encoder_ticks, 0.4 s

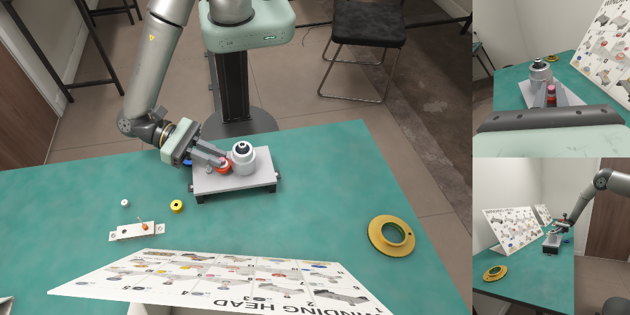R joints 14 64 -26 88 -81 -97 -149, 636 -111 102, 49 84 -22, 86 -50 1, 15. Torso joints 496. Base. Camera 1053 -98 643, -61 4 -80, 14 99 -6
2210,2780,1758,3047,1127,950,358,15,496,0,0,2048

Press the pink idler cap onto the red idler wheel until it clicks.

2211,2787,1758,3044,1126,952,356,9,496,0,0,2048
